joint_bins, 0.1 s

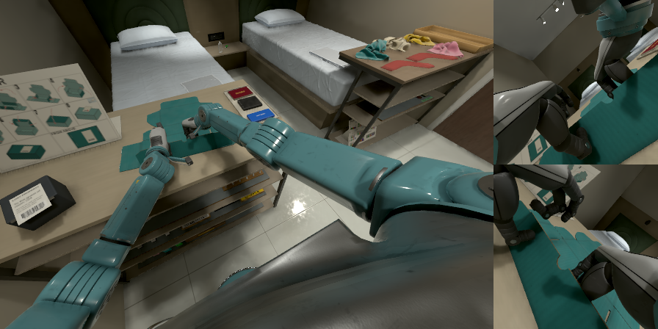R joints 70 -5 -33 22 42 -37 -12, 714 -53 15, 8 17 -98, 92 36 14, 0, tips 14 43 120, 24 51 126, 3 47 122. L joints 45 3 -45 69 -36 -39 66, 696 41 68, 64 -5 -76, -76 6 -65, 31, tips 16 -15 107, 16 -79 108, 6 -43 74. Torso joints 283. Base. Head -27 53. Camera 140 -33 530, 54 -27 -80, -45 -89 0

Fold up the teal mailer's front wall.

127 129 127 132 127 127 131 1 129 136 124 127 122 125 129 125 126 128 128 128 128 128 128 128 81 128 128 128 128 128 128 128 128 128 128 128 128 128 128 128
